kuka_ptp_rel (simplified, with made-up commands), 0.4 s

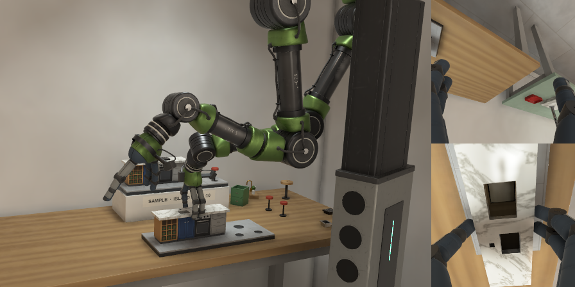R joints -58 21 64 -40 -79 -96, 411 183 107, -1 -1 -100, -94 34 1, 71, tips 0 -44 145, 12 45 146, -12 45 146. L joints 66 -17 131 -6 -69 -137, 263 541 273, 40 7 -91, -17 98 0, 126, tips 0 75 145, 12 -74 147, -12 -74 147. Torso joints 837. Base. Camera -629 1223 580, 66 -73 -17, -73 -68 4

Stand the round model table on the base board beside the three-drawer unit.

R: PTP_REL {A1 0.55, A2 -2.06, A3 7.53, A4 0.47, A5 -4.32, A6 -2.99}
R: GRIP(85.9)
R: SET_thumb({thumb_x 0.0, thumb_y -6.6, thumb_z 0.0})
R: SET_index({index_x 0.0, index_y 4.5, index_z 0.0})
R: SET_middle({middle_x 0.0, middle_y 4.5, middle_z 0.0})
L: PTP_REL {A1 0.06, A2 -0.08, A3 0.09, A4 0.05, A5 0.02, A6 -0.05}
